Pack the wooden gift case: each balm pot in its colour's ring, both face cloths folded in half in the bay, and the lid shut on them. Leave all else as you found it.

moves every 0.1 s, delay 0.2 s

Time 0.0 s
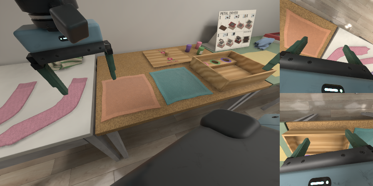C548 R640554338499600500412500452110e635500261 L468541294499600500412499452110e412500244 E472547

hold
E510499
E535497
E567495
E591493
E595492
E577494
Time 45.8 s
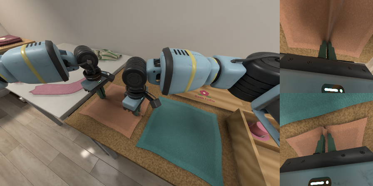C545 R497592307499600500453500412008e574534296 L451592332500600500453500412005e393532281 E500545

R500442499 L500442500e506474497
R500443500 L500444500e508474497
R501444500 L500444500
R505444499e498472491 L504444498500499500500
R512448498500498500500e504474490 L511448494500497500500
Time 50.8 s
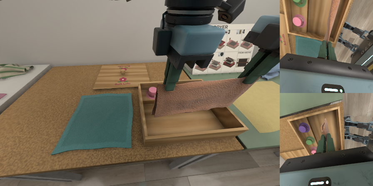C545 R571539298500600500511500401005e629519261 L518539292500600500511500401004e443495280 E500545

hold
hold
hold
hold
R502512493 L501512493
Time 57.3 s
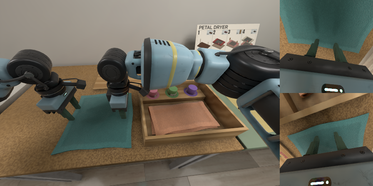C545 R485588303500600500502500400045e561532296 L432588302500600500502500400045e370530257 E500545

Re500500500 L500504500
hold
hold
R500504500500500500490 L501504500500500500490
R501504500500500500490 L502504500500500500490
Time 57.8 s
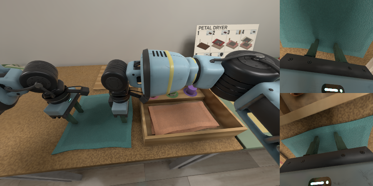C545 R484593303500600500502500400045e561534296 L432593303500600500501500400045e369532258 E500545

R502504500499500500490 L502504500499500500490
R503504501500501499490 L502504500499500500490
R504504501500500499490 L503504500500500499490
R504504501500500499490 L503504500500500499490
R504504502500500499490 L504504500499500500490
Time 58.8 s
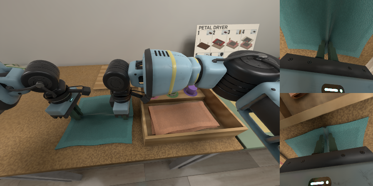C545 R486593303499600500502500400012e563534296 L433593303500600501501501400011e370532259 E500545

R502504502
hold
R502500502 L501501500500500499490
R502482502 L501482500
R501461502 L501461500499500500500
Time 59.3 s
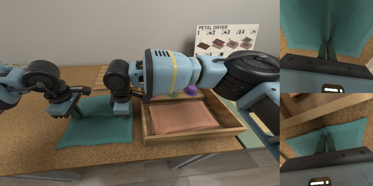C545 R486593303499600500502500400007e563534296 L433593303500600501502501400004e370532259 E500545

R500448500 L500448500e503479498
R500446499 L500447499e504478498
R500447500500500500490 L500447500e505477498
R501447500 L500447501
R502447500e497472491 L502448500
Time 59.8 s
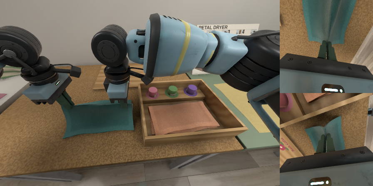C545 R486573303500600500502500400005e562524294 L433573302500600500502500400004e371525258 E500545

R506450500e499472490 L506450498500499501500
R515456500500497500500 L516455495500497501500
R526464500500495500500 L527464491500495500500
R535476501499493500500e529489494 L537477488500493500500
R540487500499492499500e536489492 L542488486500492500500
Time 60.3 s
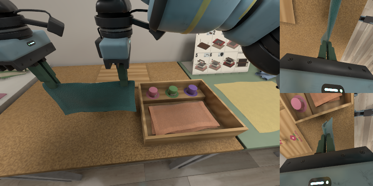C545 R491544303500600501505501400004e563510290 L438544301500600500505500400004e377513259 E500545

R542496500500491499500e540495492 L544496484500492500500
R542499500500491500500e538502494 L544499484500491500500
R542500500499491500500e537507494 L544500485499491499500e528491518
R541500501500492500500e536508493 L544500485499491499500e530493518
R541501501500492499500e536506489 L544501485500491500500e532490516
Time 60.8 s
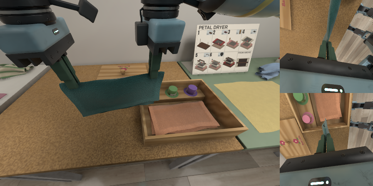C545 R512539303500600500520500402004e582507286 L461539293499600500520501402004e390502266 E500545

R539500500500492499500e534499485 L541500485500492500500e533494517
R525499499500495500500e521496488 L525500491e520501513
R508500500e508498495 L508500497
hold
L497500500500499500500
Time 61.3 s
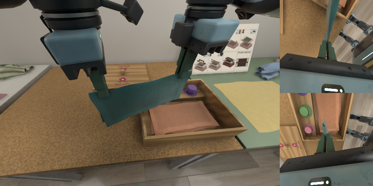C545 R529539303499600500531500405004e599508281 L480539287500600500531500405004e405499275 E500545

L499500500
hold
hold
B500499499
B501495490
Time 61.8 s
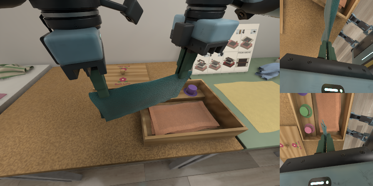C545 R530539303500600500531500405004e599508280 L480539287500600500532500405004e405499275 E500545

B503487476
B505479461
B505473452
B505471448
B505473452
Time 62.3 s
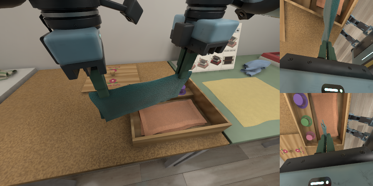C545 R530539303500600500531500405004e596508282 L480539287500600500531500405004e402499273 E500545

L499500499 B505478461
R499500500500500499500 B503486474
hold
hold
hold
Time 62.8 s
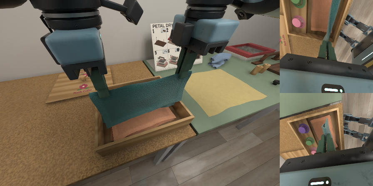C545 R530539303499600500532500405004e599508280 L480539287499600500532500405004e405499275 E500545

hold
hold
hold
hold
hold
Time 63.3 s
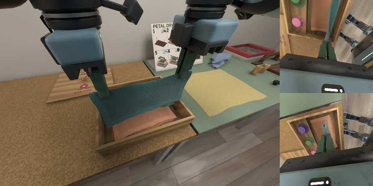C545 R530539303500600500532500405004e599508280 L480539287500600500532500405004e405499275 E500545

L500500500
hold
hold
hold
hold
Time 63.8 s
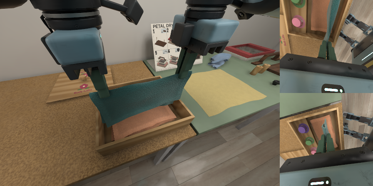C545 R530539303500600500532500405004e599508280 L480539287500600500532500405004e405499275 E500545

R502513493 L502513493
R504526486 L504526485
R506532483 L505532482
R506532483 L505532483
R505532485e513511497 L504532484
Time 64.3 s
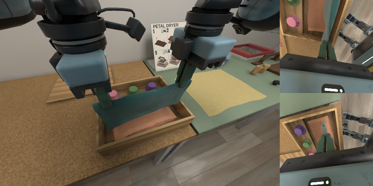C545 R531546299500600500532500405004e602511280 L481546283500600500532500405004e405501276 E500545

R503531489 L502531488
R499526504 L498526504e497509504
R494521520 L493520520
R491517530 L490516530
R490516532 L489516533
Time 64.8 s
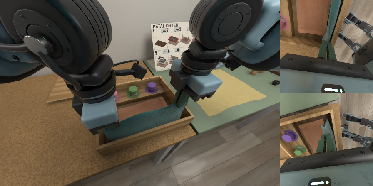C545 R532562296500600500531500405004e607518281 L482562280500600500532500405004e405506279 E500545

R491518531 L490518531
R492520528 L490520529
R492524525 L491524526
R493528522e488511508 L492527523
R494530521 L493530521e497516504
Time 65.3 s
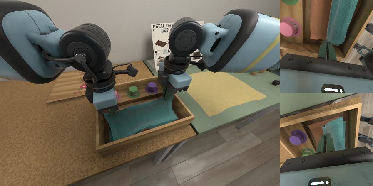C545 R527572312500600499531499405004e600524286 L477572295500600500532500405004e401515281 E500545

R495528518 L494528518e497513503
R497517510 L496518511
R499506503
L499500501
R501500500
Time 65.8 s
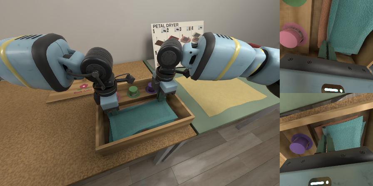C545 R524584320500600500531500405004e595530290 L474585303500600500532500405004e400522283 E500545

R501500501500500499500
R500500501500500500510 L499500501500500500510
R500500501500500500505 L499500501500500500505
R500500502500500500506 L499500502500501500513
R499500502
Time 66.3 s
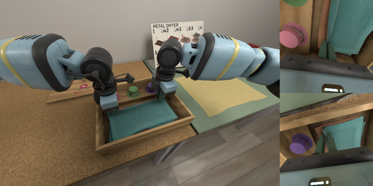C545 R524585320500600500532500405014e595531290 L474585304500600500532500405004e400522283 E500545

R499500502500500500510 L500500502500500500522
L500500502
R499495502 L499495503
R498477505 L498476505
R498458506 L497457508
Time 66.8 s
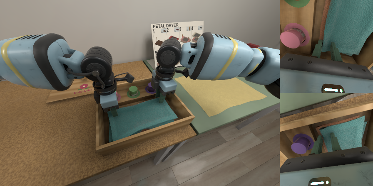C545 R524584321500600500532500405025e594531290 L474584305500600500532500405026e400523283 E500545

R500450503 L495450509500502501500
R506454497500500500507e501476494 L491455510500505502505e501480493
R520467488e518482488 L482473518499510503500e498488494
R534480479500500500506e533492483 L474491527499515504504
R541490474e540498479 L470502531499517505500
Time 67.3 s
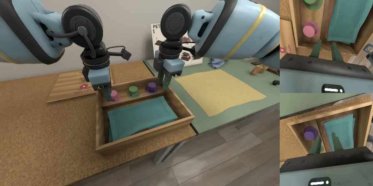C545 R524565323500600500532500405032e592522289 L471565309499600500528500404031e400515281 E500545

R542493473500500500506 L469504531500518505504
R542494472 L469504531501518505500
R542494472499500500505 L469504531501518505505
R542495473 L470505531501518505500
R542495473499500500506e535504466 L470505531501518506504
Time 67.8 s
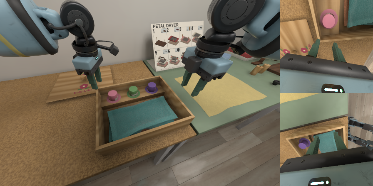C545 R547558308500600501532501405049e613520277 L454563326490599500495500400044e398517280 E500545

R542494472 L469505532502517506500
R542494472500500500506 L470504532502517505504
R542495472 L470503532503518505500
R538495475 L470504532503518505504
R522497485 L470504532503518505500
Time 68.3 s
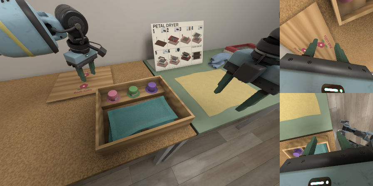C545 R570555293499600501532501405061e632524258 L437566342482598507463500407052e397520281 E500545

R506499496499500499500 L470504532503518504504
L470504533504518504500e499502500
L470504532504517504505
L471503532504518504500
L475504529504516504500
